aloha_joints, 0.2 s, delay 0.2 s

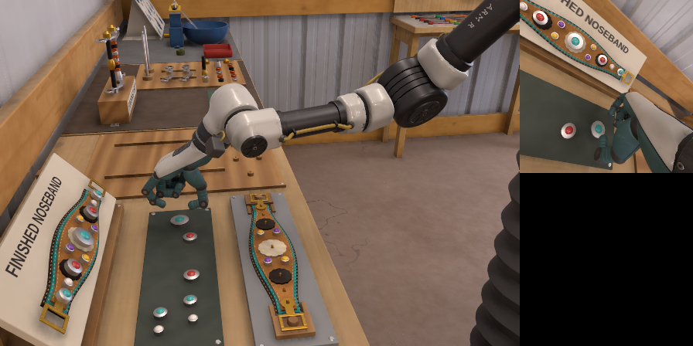R joints 13 33 73 13 -54 32, 488 -536 26, 3 -1 -100, 82 -56 3, 25, tips 16 19 106, 16 75 108, 6 43 74, -10 40 66, -21 39 60. Torso joints 435. Base. Camera 749 207 498, -45 -77 -46, -86 51 0
[0.222, 0.575, 1.274, 0.223, -0.937, 0.556, 0.26, 0.016, 0.019, 0.106, 0.016, 0.075, 0.108, 0.006, 0.043, 0.074, -0.010, 0.040, 0.066, -0.021, 0.039, 0.060, 0.435, 0.000, 0.000, 0.000]

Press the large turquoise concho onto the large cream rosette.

[0.229, 0.557, 1.234, 0.206, -0.903, 0.552, 0.26, 0.016, 0.019, 0.107, 0.016, 0.075, 0.108, 0.006, 0.044, 0.073, -0.010, 0.040, 0.066, -0.021, 0.039, 0.059, 0.435, 0.000, 0.000, 0.000]
